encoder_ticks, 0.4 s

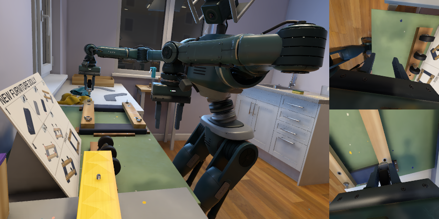R joints 83 57 -83 65 -94 90 -77, 536 -452 150, 0 0 -100, 100 -8 0, 26. L joints 109 72 -111 136 -88 84 -36, 314 262 171, 0 0 -100, 99 -15 0, 49. Torso joints 383. Base. Camera 541 867 370, -32 -92 -23, -95 31 11
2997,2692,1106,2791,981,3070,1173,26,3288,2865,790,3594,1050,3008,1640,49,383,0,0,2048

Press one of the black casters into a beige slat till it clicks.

2975,2686,1075,2729,992,3020,1072,13,3292,2866,793,3594,1056,3012,1639,49,380,0,0,2048
